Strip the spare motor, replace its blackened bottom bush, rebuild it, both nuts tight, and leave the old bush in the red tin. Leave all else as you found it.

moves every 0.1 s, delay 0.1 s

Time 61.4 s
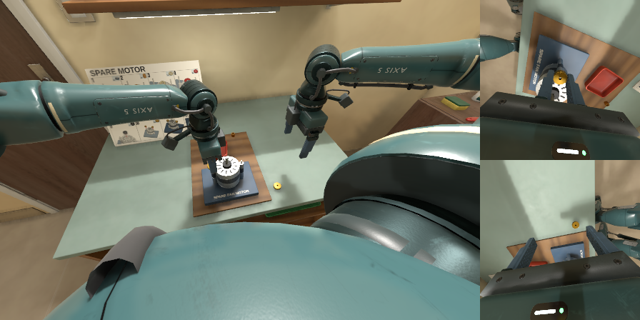C550 R543586341500600500522500402097e611521310 L482597327501600500458501591024e423524282 E471550

L498499499500436500500
L498498499500437500500
L499498498500438501500
L499498498500437501500e506487499
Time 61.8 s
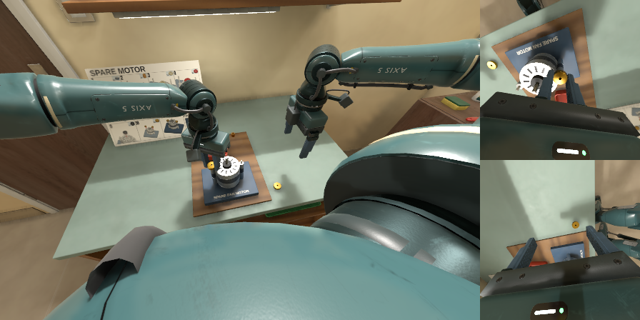C550 R543586341500600500522500402097e611521310 L482597327501600500403501524024e424521281 E471550

L500498498500436500500
L500498498500437500500
L500498498500437500500
L501498499500437500500e509484498
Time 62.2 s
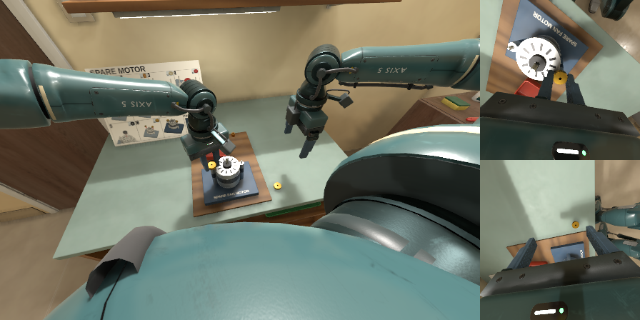C550 R543586341500600500522500402097e611521310 L481597327500600501421501438024e426517281 E471550

L501498499500437500500
L502498499500437499500
L502497499500442499500
L502495500500463500500
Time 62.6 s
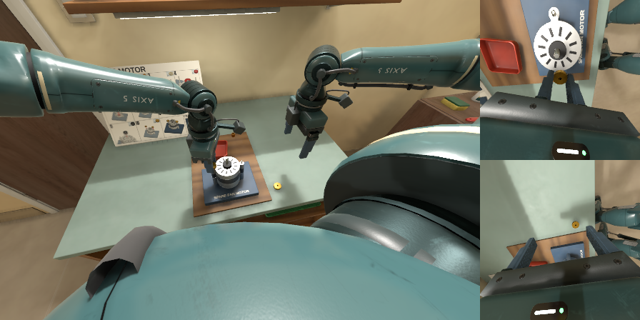C550 R543586341500600500522500402097e611521310 L481597327500600500500500400024e430511281 E471550

L501494500500485500500
hold
hold
hold
R488500498 L499489500
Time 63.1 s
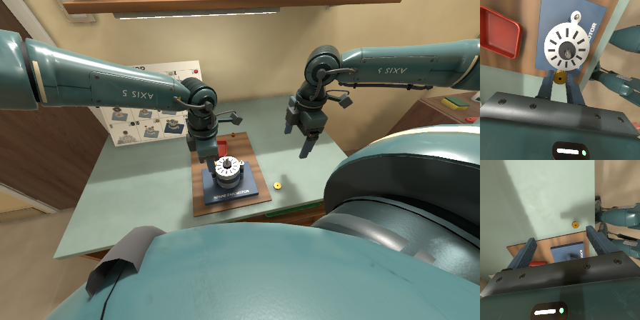C550 R543586341500600500522500402097e611521310 L481596327500600500523500403024e431509280 E471550

R475500495 L494481499
R462500491 L479487495500504500500
R455500490 L464502492500506500500
R451500489 L455518490500508500500
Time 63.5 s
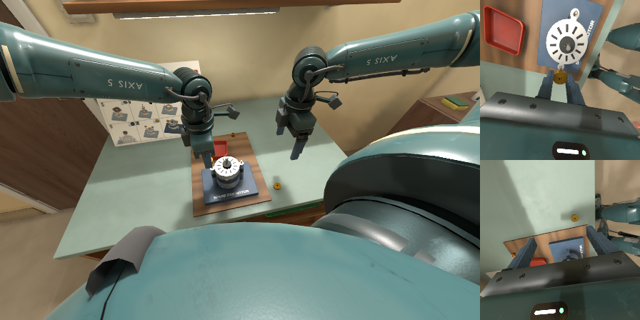C550 R536586339501600500522500402097e601509315 L479591326500600500522500402024e428506278 E471550

R451500489 L453528490500508500500
R451500489 L453533489499508500500
R451500489e454492518 L454534489499508500500
R451500489e458503519 L455534490500508500500
